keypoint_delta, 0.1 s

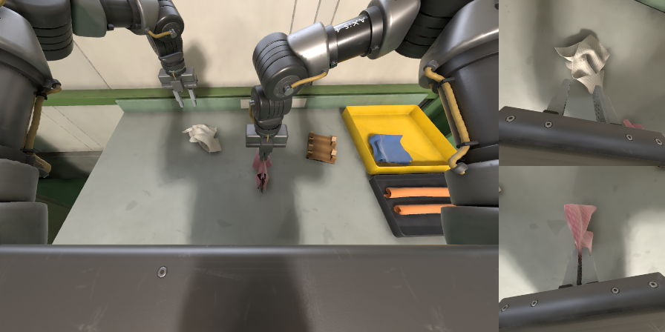R 45 440 314, 0 100 0, 100 0 0, 3. L -234 409 540, 0 100 0, 100 0 9, 37. Base. Head 0 58. Camera 602, 0 85 53, 100 0 0

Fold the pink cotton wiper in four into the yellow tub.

R498500500500500500500500500 L503501493500500500500500500 B507500504
